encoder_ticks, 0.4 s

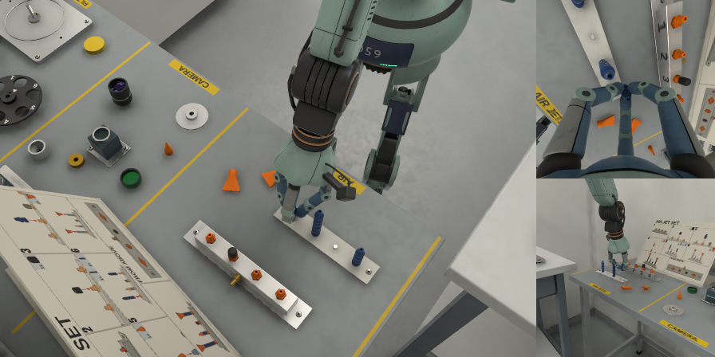R joints 3 29 107 2 17 59, 548 -34 64, 34 -2 -94, 41 -90 16, 9, tips 0 -11 146, 11 6 146, -12 7 146. Torso joints 289. Camera 919 58 842, -46 -17 -87, -35 94 0
2088,2380,3270,2070,2239,2718,9,0,-11,146,11,6,146,-12,7,146,289

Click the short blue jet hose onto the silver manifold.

2098,2464,3012,2064,2444,2716,0,0,4,137,-8,-5,133,7,-4,134,289
